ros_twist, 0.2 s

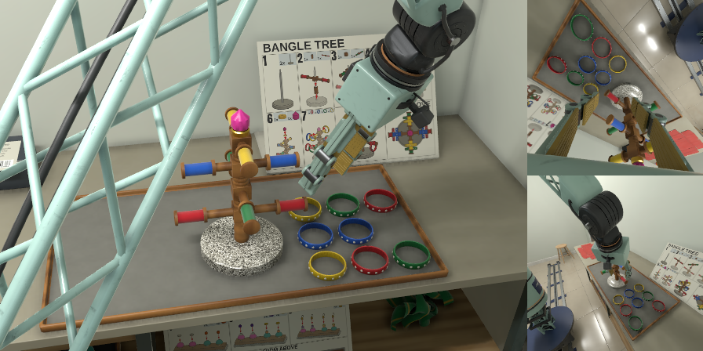R 652 -483 1016, 28 30 -91, -62 78 7, 82. Camera -222 -197 1642, 80 -16 -57, -19 -98 1

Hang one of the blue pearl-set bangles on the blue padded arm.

twist: {linear: {x: 0.058, y: -0.074, z: -0.214}, angular: {x: 0.30, y: -0.51, z: 0.30}}
gripper: {position: 0.082}
